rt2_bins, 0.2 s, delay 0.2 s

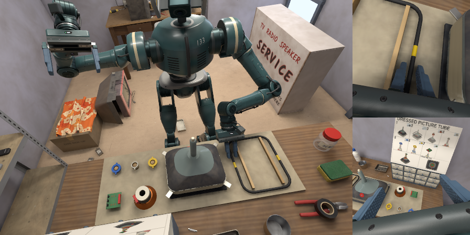R 356 -364 481, 88 13 -45, 30 -90 31, 110. L 482 123 27, 61 1 -79, 1 -100 -1, 21. Base. Camera 841 -110 760, -65 2 -76, 14 99 -9

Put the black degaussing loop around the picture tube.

0 128 128 128 128 128 128 0 128 128 128 129 128 128 254 128 128 128
